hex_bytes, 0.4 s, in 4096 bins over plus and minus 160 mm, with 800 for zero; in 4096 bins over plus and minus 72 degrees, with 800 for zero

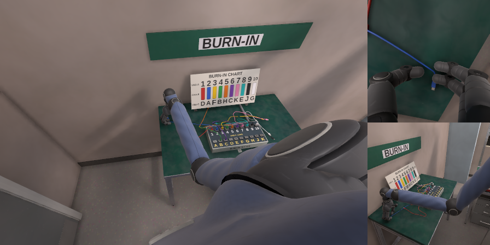R -91 949 795, -1 100 0, -92 -1 -39, 19, tips 0 -22 158, 15 21 160, -15 19 159. Base. Head -35 50. Camera 952, 0 77 64, 100 0 0

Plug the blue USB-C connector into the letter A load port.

80481E803800800800D8E80080080080080080080081580A800800800800800
